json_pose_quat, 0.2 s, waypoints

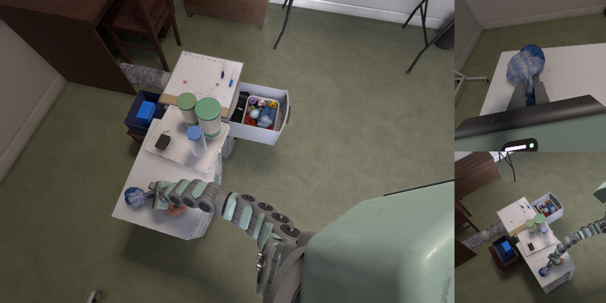R 618 -103 245, 74 16 -65, 21 -98 1, 17. Base. Camera 233 -54 1172, 9 -35 -93, -97 -24 0
{"arm": {"position": [0.618, -0.103, 0.245], "rotation": [0.042, -0.903, -0.097, -0.416], "gripper": 0.017}, "base": [0.000, 0.000, 0.000]}

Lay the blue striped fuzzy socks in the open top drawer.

{"arm": {"position": [0.612, -0.105, 0.283], "rotation": [0.045, -0.903, -0.098, -0.416], "gripper": 0.009}}
